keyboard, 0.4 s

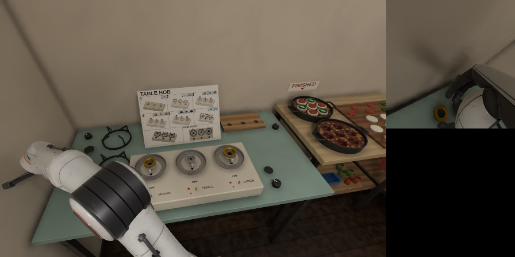R -560 706 457, 0 100 0, -65 0 76, 55, tips 21 28 177, 33 105 178, 9 105 178, -14 57 93, -30 56 85. Base. Camera 762, 0 67 74, 100 0 0

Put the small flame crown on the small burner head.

> f23 w1
